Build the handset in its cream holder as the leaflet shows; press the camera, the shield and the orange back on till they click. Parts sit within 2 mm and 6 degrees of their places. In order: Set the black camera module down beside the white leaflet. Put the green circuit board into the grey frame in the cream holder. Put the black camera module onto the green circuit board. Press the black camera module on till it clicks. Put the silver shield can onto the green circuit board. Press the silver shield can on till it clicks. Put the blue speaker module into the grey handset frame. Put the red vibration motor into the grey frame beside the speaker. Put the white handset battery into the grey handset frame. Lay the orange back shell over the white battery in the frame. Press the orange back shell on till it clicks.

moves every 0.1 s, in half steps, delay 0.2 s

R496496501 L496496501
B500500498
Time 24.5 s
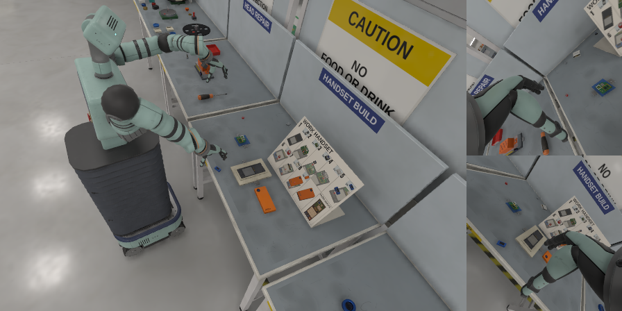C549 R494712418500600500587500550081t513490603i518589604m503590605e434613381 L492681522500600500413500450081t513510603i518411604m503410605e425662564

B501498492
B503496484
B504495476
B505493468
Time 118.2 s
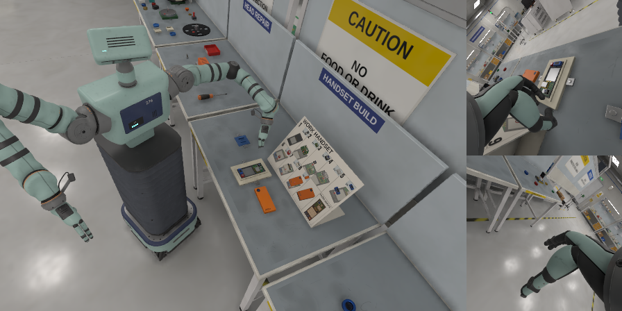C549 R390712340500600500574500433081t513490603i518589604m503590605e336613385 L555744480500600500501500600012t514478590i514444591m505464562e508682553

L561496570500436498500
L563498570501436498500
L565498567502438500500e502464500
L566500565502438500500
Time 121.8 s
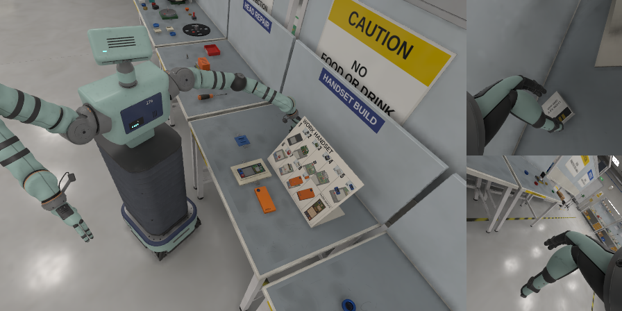C549 R391712340500600500574500433081t513490603i518589604m503590605e336613385 L610757516500600499401500514057t513493606i517426606m504421605e518691535

L498510500t500509499
Lt500504500
Lt500501500
hold
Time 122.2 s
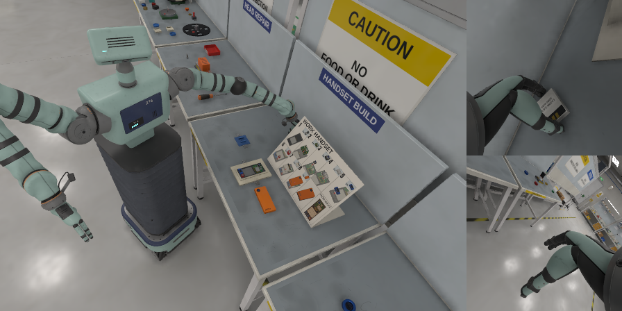C549 R391712340500600500574500433081t513490603i518589604m503590605e336613385 L610761516500600500401500514069t513501604i518420606m504420605e519695531

hold
L496496501
Lt500498500i500501500m500503500
Lt500496500i500503500m500505500
Lt500496500
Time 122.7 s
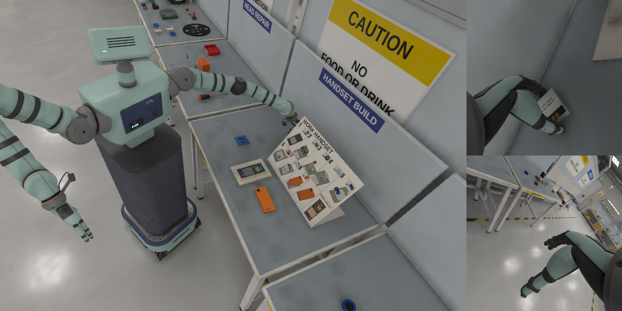C549 R391712340500600500574500433081t513490603i518589604m503590605e336613385 L610761516500600500401500514069t513501605i518420606m504420605e519695531

Lt500496500i500503500m500505500
Lt500496500i500503500m500505500
Lt500496500i500503500m500505500
Lt500496500i500503500m500505500
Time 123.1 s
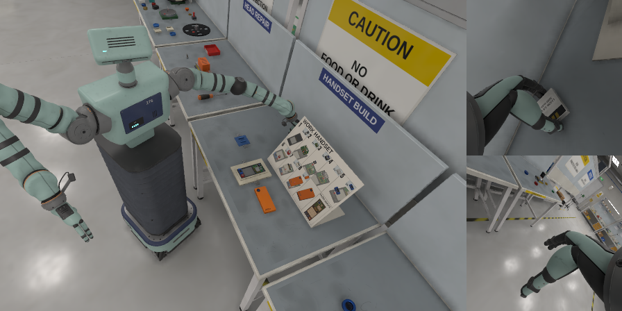C549 R391712340500600500574500433081t513490603i518589604m503590605e336613385 L610761516500600500401500514060t513497605i518423606m504426605e519695531

Lt500501500i500503500m499500500
Li500503500m500499500
Li500503500
Li500503500
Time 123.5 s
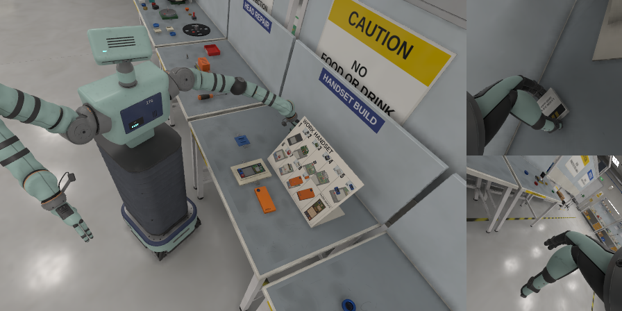C549 R391712340500600500574500433081t513490603i518589604m503590605e336613385 L610761516500600500401500514056t513496605i518426606m504429605e519695531

Li500503500
Lt500498500i500500499m500501500
Lt500493500i500502500m500502500
Lt500491500i500503500m500503500
Li500504500
Lt500492500i500506500m500504499
Lm500505499
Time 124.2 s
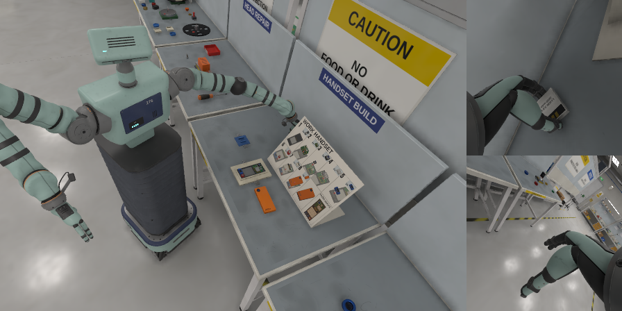C549 R391712340500600500574500433081t513490603i518589604m503590605e336613385 L610761516500600500401500514053t513495605i518429606m504429605e519695531

Li500506500
Lm500504500
hold
hold
L496494499
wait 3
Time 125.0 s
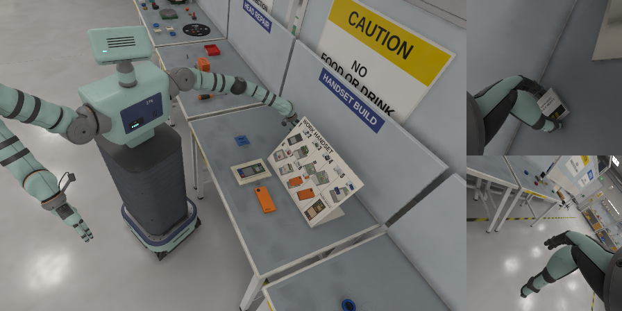C549 R391712340500600500574500433081t513490603i518589604m503590605e336613385 L610761516500600500401500514053t513495605i518429606m504429606e518695532

L489484496500504500500
L478474493500514500500
L458472487500532500500
L442476479500550500500
